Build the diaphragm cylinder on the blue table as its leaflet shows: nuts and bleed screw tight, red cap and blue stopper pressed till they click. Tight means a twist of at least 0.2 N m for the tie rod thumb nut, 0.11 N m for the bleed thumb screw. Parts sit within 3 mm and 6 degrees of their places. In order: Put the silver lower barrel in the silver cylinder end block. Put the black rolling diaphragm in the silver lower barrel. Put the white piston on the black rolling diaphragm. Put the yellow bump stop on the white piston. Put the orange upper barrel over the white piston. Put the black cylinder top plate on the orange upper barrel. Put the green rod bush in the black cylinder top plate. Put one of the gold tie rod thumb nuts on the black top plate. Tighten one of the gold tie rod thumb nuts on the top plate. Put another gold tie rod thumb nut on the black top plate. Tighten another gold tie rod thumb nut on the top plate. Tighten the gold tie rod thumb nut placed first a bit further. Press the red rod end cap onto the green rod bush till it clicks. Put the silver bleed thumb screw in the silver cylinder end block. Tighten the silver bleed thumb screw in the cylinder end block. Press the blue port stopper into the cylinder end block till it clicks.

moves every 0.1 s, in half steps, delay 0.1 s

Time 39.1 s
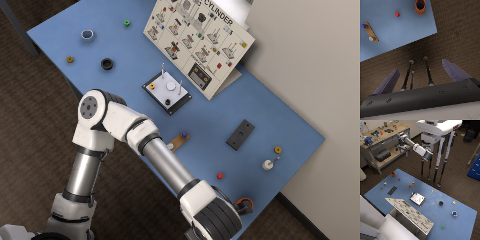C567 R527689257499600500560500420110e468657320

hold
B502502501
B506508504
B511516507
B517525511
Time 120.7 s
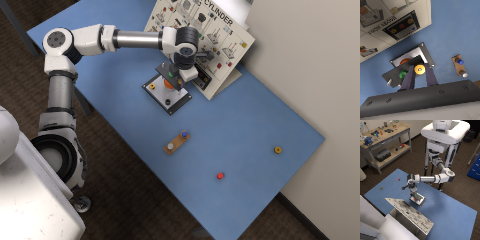C567 R520727381500600500546500411024e430681380

R500504500500508500510
R500504500500508500508
R500504500500466500500
R500504500500418500500
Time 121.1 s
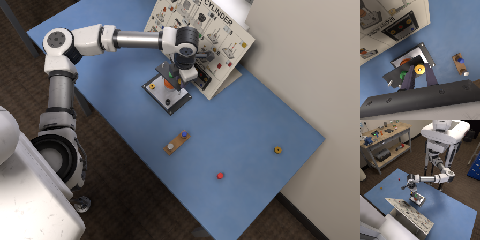C567 R520727381500600500545500411024e430681380

R500502500500390500500
R500498500498384500500
R500498500498384500500
R500500500500384500500e496488498
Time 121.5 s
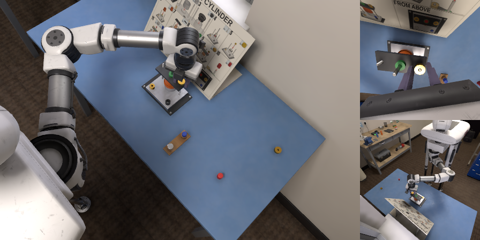C567 R520728381500600500594500467032e430678380

R500500500500384500500
R500500500500384498500
R500498500498384498500
R500500500498384500500
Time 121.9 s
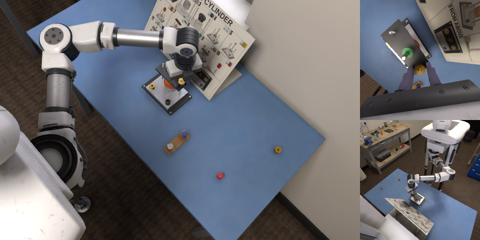C567 R520728381500600500588500547032e429675380

R500500500498384500500
R500500500500384500500
R500500500500384500500
R502498500500384500500
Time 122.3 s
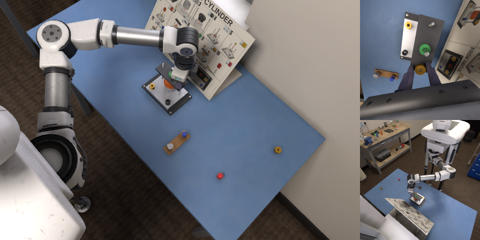C567 R520728381500600500526500597032e429671379

R500498500498384500500
R500500498498386500500e500484496
R500500500500386500500
R500500500500384500500
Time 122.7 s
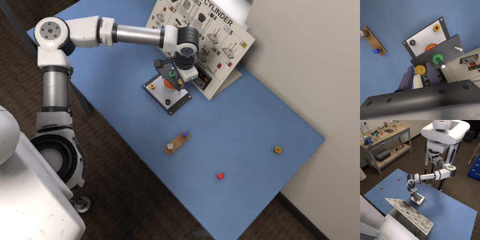C567 R520728381500600499447500585032e429667378

R500500500500384500500
R500500500500384500500
R500498498500384500500e500500500
R500498500500390500487
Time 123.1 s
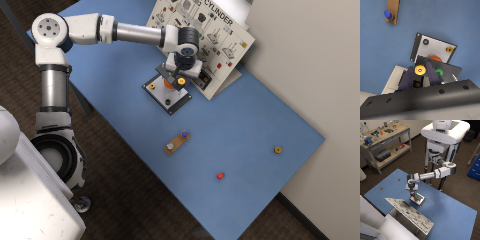C567 R520727381499600500402499518032e430661376

R500500500500422500500
R500500500500466500500
R500500500500530500500
R500500502500584500500
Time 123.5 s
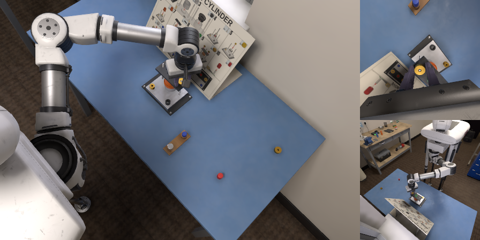C567 R520727381500600500403500475025e430661376

R500500500500612500500
R500500502500616500500e496536510
R500500502500616500500
R500500502502616500500
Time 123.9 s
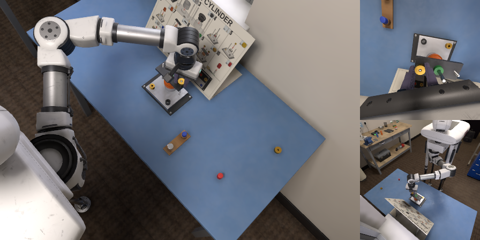C567 R520727381500600500413500550025e429666378

R502500502502616498500
R502500500500616498500
R502500500500616500500
R502500500502616500500
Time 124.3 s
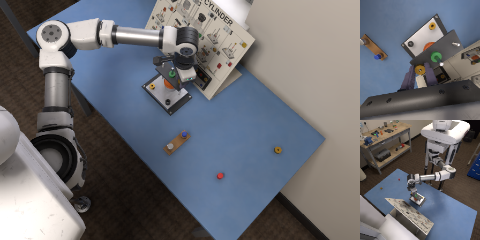C567 R520727381500600500478500597025e429671379

R502500500500616500500
R502500500500616500500
R502500498500616500500
R502500498500616500500
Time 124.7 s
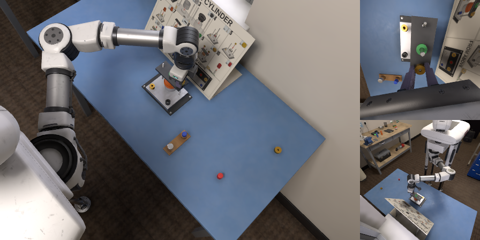C567 R520727381499600500556500583025e429675380

R502500498500616500500
R500500498500616500500
R500500498500616500500
R500500496500616500500
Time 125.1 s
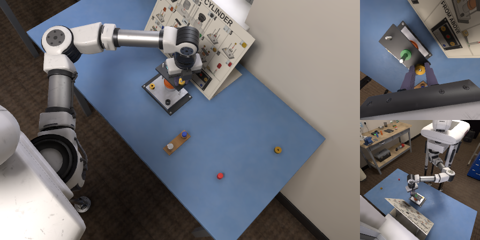C567 R520727381499600500599501515025e430678380

R500500496500616500500
R498500496500616500500
R498500498500616500500
R498500498500610500510
